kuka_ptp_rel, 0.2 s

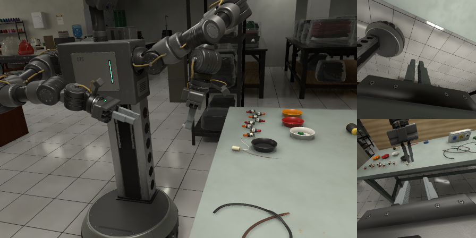R joints 79 -4 -84 95 -27 -8 -100, 410 294 139, -6 94 -35, 100 8 3, 36. L joints -7 119 -1 120 -53 30 48, 375 472 113, 6 -27 -96, 99 13 2, 9. Torso joints 616. Camera 1174 671 424, -90 -27 -33, -26 96 -5

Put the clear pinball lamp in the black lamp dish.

R: PTP_REL {A1 0.10, A2 0.32, A3 0.11, A4 0.28, A5 -0.13, A6 0.10, A7 0.14}
L: PTP_REL {A1 5.01, A2 0.36, A3 -7.27, A4 -4.10, A5 -3.65, A6 0.69, A7 -6.76}
L: GRIP(7.9)
